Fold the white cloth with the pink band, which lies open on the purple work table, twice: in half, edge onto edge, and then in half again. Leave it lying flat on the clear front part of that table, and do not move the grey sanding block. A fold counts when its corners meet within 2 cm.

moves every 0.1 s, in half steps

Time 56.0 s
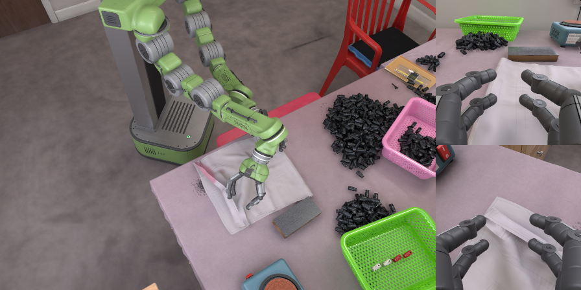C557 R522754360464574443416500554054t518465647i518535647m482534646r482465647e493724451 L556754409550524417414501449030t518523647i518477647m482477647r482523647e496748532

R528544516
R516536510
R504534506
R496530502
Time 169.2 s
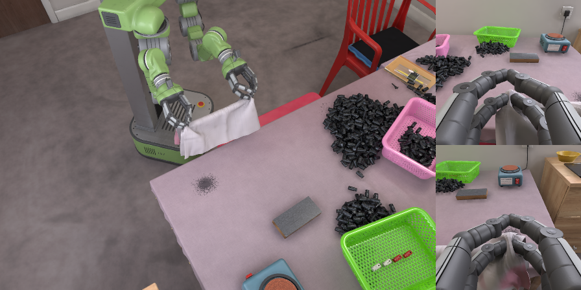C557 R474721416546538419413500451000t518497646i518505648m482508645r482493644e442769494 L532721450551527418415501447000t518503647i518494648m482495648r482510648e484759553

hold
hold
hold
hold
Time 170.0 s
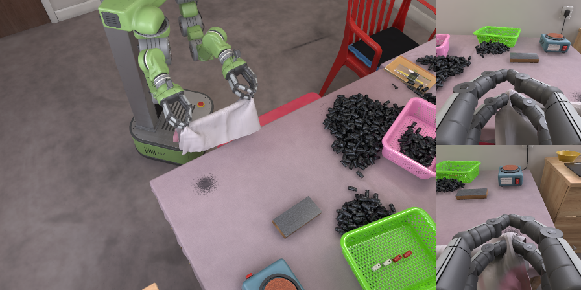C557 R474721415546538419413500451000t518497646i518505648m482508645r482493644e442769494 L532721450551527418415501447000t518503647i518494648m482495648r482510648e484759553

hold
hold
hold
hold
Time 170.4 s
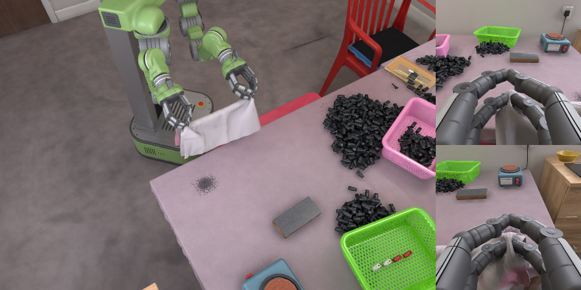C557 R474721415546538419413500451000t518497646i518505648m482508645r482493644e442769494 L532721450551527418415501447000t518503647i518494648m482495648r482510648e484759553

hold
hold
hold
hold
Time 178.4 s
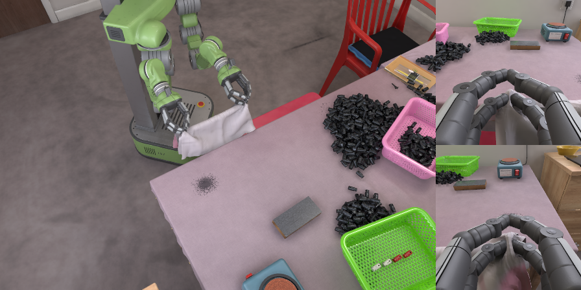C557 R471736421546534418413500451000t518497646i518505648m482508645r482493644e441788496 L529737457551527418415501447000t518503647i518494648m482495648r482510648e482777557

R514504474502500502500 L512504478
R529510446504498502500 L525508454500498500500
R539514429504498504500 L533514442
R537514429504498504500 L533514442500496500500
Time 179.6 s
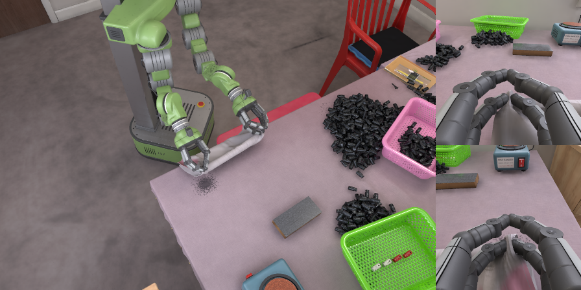C557 R490748386545545423414500449000t518497646i518505648m482507645r482493644e450783476 L544748427556526421419500442000t518503647i518494648m482495648r482510648e488768541

R531528446502498504500 L523532458498498496500
R529528446504498504500 L523530458496496496500
R529526446 L521528458
R527524448504500502500 L519524458498496498500
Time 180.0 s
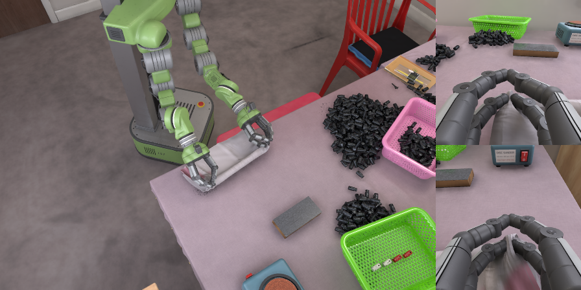C557 R496754374545549425414500448000t518497646i518505648m482507644r482493644e453781469 L549754418558523422420500440000t518503647i518494648m482494648r482510648e490765536

R525520452504498504500 L519522462
R523514456504498504500 L518518466498498498500
R521512458504496502500 L520516468498496500500
R521512458504496502500 L520514466498496500500
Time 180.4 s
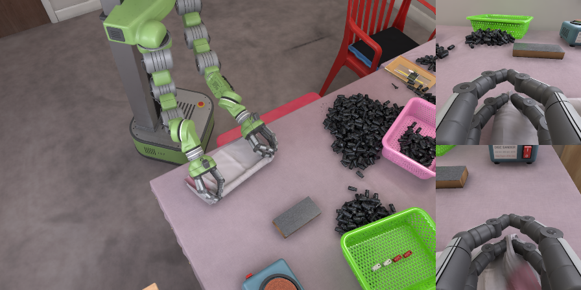C557 R501758364545553428415500447000t518497646i518505648m482507644r482493644e456778462 L553758409560522423421500438000t518503647i518494648m482494648r482510648e491759530

R521512458504498504500 L518514464498496498500
R521510462504498504500 L516514468
R514506478 L510508482
R504500492
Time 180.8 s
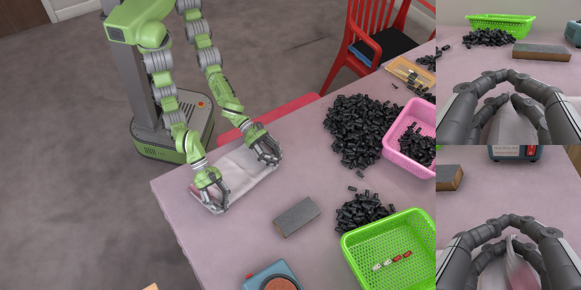C557 R505761356545556431416500445000t518497646i518505648m482507644r482493644e458774457 L556761403562521424422501437000t518503647i518494648m482494648r482510648e493747524

hold
L498496506
hold
hold
hold
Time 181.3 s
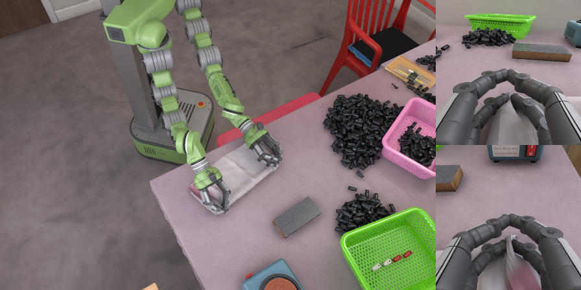C557 R506761356545556430416500445000t518497646i518505648m482507644r482493644e458774457 L556761402562521424422501437000t518503647i518494648m482494648r482510648e493746524

hold
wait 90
R502498498512498508500 L498500504
R504500494526496518500 L498502506500502500500
R506498492532496522500 L500504504500504500500
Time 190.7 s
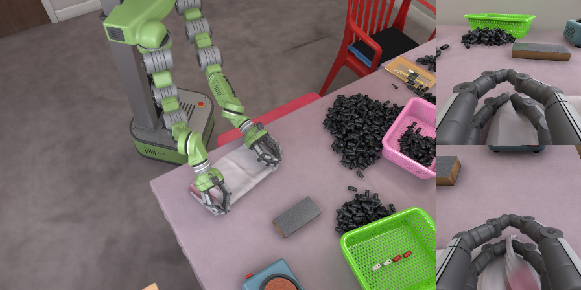C557 R506762355543564436417500444000t518497646i518505648m482507644r482493644e460768453 L556761402561521424422501437000t518503647i518494648m482494648r482510648e493747524

R506502494532496524500 L500504504498504500500
R506502494530498522500 L500502504498504500500
R506500492528498520500 L500504504500504500500
R508500490524498518500 L504500500500504498500
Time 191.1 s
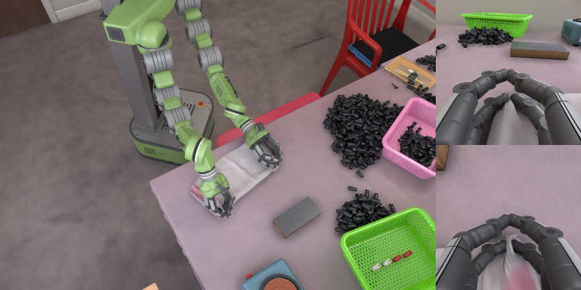C557 R507763353532584455418500442000t518497646i518505648m482507644r482493644e464752444 L557763402559521422420500440000t518503647i518494648m482494648r482510648e494748524

R510500488518500516500 L506500498500504500500
R512502486516500514500 L508498498500504500500
R512500486514500512500 L506498502500504500500
R506498492510500506500
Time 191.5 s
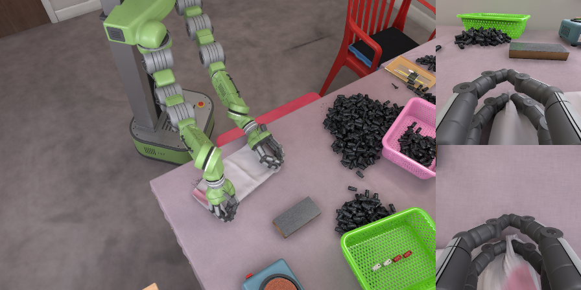C557 R510764350523591466418499442000t518497646i518505648m482507644r482493644e469739438 L558763401557521420418500442000t518503647i518494648m482495648r482510648e496741523

Rm500460469 L500500506500502500500e504488500
L498498506
hold
hold
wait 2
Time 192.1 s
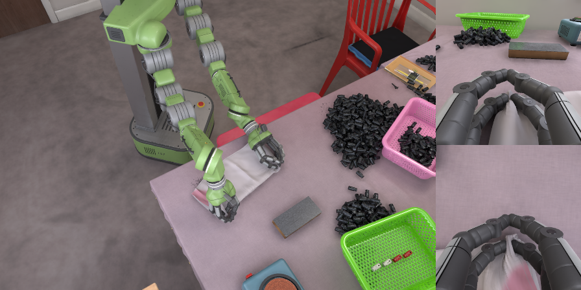C557 R510764350523591467418500442000t518497646i518505648m482507644r482493644e469737437 L558763401556521420418500443000t518503647i518494648m482495648r482510648e497740523

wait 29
Rt500530478i500455462m500462472r500538472 Lt500469478i500545463m500545463r500452463
Rt500517489i500471480m500476486r500524486 Lt500483488i500529480m500529480r500468480
Rt500498498i500497495m500497499r500503499 Lt500503498i500504495m500503495r500493495
Rt500490500i500509499m500507502r500493502 Lt500511500i500492499m500491499r500504499
Rm500508502r500493502 Li500491500m500490500r500506499
Ri500508501m500508502r500493502 Lm500490501r500506500
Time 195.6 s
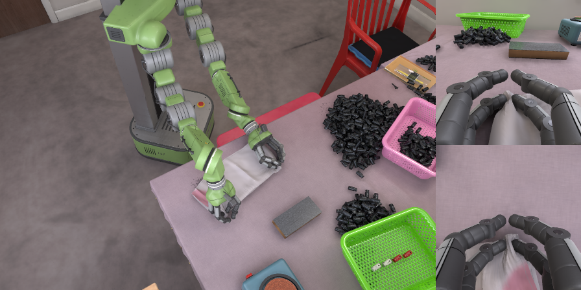C557 R510764350523591467418500442006t518488646i518511646m482512646r482488646e469737437 L558763401556521420418500443006t518512646i518489646m482489646r482512646e497740523

Rm500504501r500497501 Lm500495500r500503500
Rm500501500 Lm500499500
Rt500495500i500505500m500504500r500496500 Lt500505500i500495500m500497500r500504500
Rt500493500i500507500m500506500r500494500 Lt500507500i500493500m500495500r500506500
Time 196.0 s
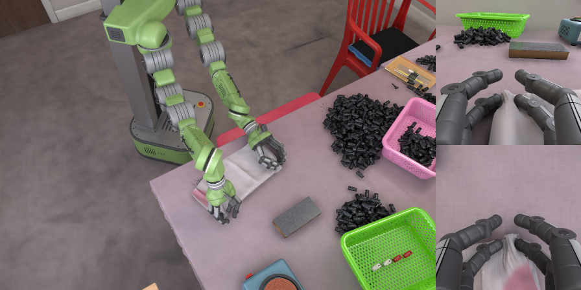C557 R510764350523591467418500442017t518484646i518516647m482517647r482484647e469737437 L558763401556521420418500443017t518517647i518484647m482483647r482517646e497740523

hold
hold
hold
hold
R498492504 L498492506
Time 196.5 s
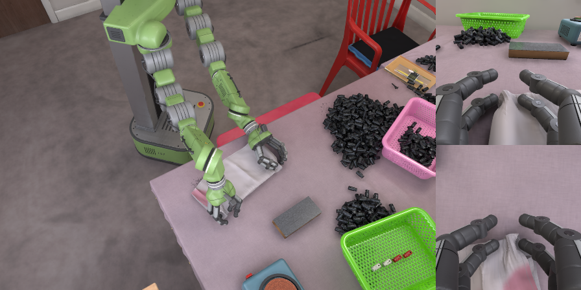C557 R510764350523591467418500442026t518479646i518521647m482521647r482479647e469737437 L558763400556521420418500443026t518521647i518479647m482479646r482521646e497740523

R498480504 L498480506e500496498
R498468502 L500468508
R496460502 L500460514
R486462506496500498500t500499500i500501500m500501500r500499500 L498462524502500500500t500501500i500499500m500499500r500501500e498510514
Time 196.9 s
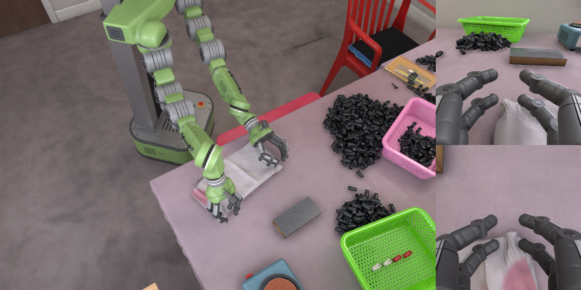C557 R509758350524591467418500442026t518479646i518521647m482521647r482479647e469733437 L559757401556521420418500443026t518521647i518479647m482479646r482521646e497738524

R466464516484502490500 L495466538504500504500
R448474527478504484500t500495500i500504500m500504500r500495500e478544518 L491470548506500506500e492528536
R438480533476506482500t500490500i500509500m500510500r500490500e474532522 L489472554508500506500e491532538
R437484539476506482500t500490500i500510500m500511500r500489500 L485476556508500504500
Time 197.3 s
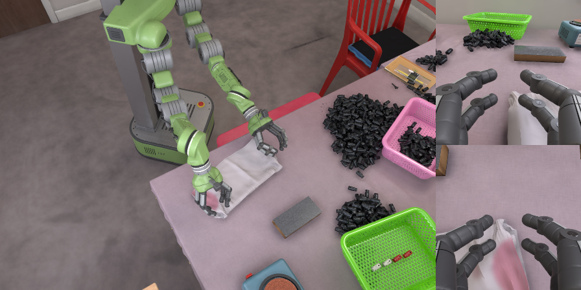C557 R500753355531583453416500445039t518472646i518527647m482527647r482473647e462741444 L557753411555527421418500443028t518522647i518478647m482478647r482522647e495744531

R435492547478506484500t500493500i500508500 L483482560506500504500
R433496549482506488500 L481486562504500502500
R433496549486506492500 L479492562504500502500
R433500549486506492500 L479494560504498504500
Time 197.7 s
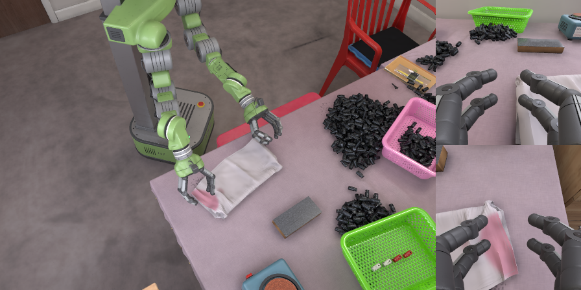C557 R486751364535573441414499449050t518467646i518533647m482533647r482467647e453756456 L553752423554532422418501443028t518522647i518478647m482478647r482522647e492750541

R433500551486506490500 L479492560504498504500
R441500543488506492500 L483492552
R466500524 L490494530502500502500
R490500508
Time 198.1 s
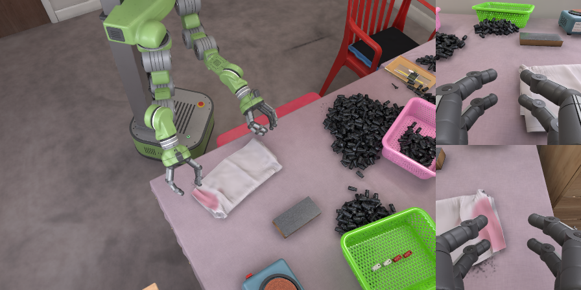C557 R477751371536567435413500451050t518467646i518533647m482533647r482467647e447765465 L550751432554534423418500443028t518522647i518478647m482478647r482522647e489754548

Re502522476 L502496500e506530486
Le504532488
hold
Re502512490
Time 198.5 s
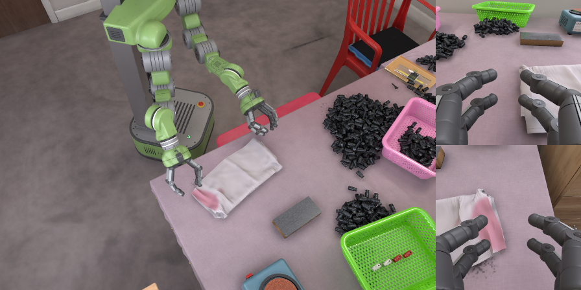C557 R477752371536567435413500451050t518467646i518533647m482533647r482467647e447766464 L551751431554535423418500443028t518522647i518478647m482478647r482522647e490757547

hold
hold
hold
hold
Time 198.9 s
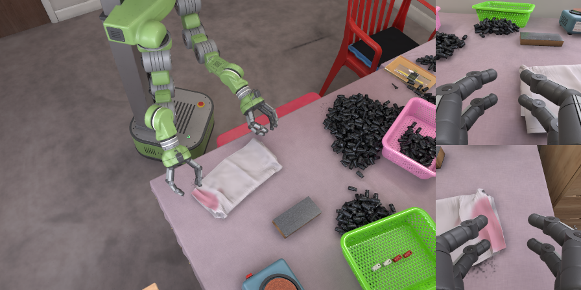C557 R477752371536567435413500451050t518467646i518533647m482533647r482467647e447767463 L551751431554535423418500443028t518522647i518478647m482478647r482522647e490757547

R532500486492498494500t500501500i500498500m500498500r500502500 L504500472496498496500t500502500i500498500m500498500r500502500
R568502469484496490500t500505500i500495500m500495500r500506500 L509504438492496494500t500503500i500497500m500497500r500503500
R585506459480496488500i500495500m500495500 L513508420490496492500
R585504459480498488500t500505500i500495500m500495500r500505500 L513508420490498492500
